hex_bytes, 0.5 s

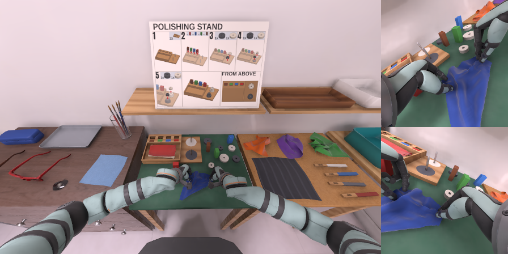R 104 628 286, -37 93 6, 16 0 99, 0, tips 13 31 106, 14 40 105, 6 36 62. L -3 628 288, 34 94 -6, -17 0 -98, 6, tips 13 -29 106, 13 -58 105, 5 -37 62. Base. Head 0 37. Camera 642, 0 69 72, 100 0 0

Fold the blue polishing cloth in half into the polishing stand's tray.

8038007F3800800800FFF8188EA7B98277677B98008007D87FB7FB7FE800800800FFF80C7BA7DD8118867EE8017FF7BE800800800800800
